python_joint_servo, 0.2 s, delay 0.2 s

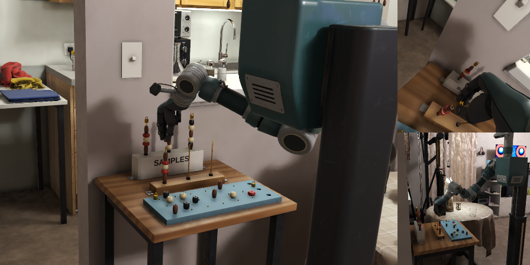R joints 37 10 -42 93 6 -84 42, 604 15 178, 5 0 -100, 100 1 5, 4, tips 15 35 125, 24 54 126, 7 54 126, -10 41 60, -22 40 55. Torso joints 837. Base. Camera -636 640 574, 83 -49 -26, -50 -86 5
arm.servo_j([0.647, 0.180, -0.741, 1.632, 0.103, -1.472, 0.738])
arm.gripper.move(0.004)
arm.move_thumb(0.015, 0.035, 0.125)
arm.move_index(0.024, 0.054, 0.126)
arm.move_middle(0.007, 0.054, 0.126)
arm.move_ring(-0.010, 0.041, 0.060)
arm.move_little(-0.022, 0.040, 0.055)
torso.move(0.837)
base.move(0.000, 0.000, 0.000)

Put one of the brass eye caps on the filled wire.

arm.servo_j([0.640, 0.189, -0.762, 1.596, 0.101, -1.422, 0.757])
arm.gripper.move(0.000)
arm.move_thumb(0.016, 0.040, 0.122)
arm.move_index(0.023, 0.051, 0.125)
arm.move_middle(0.006, 0.050, 0.124)
arm.move_little(-0.021, 0.040, 0.054)
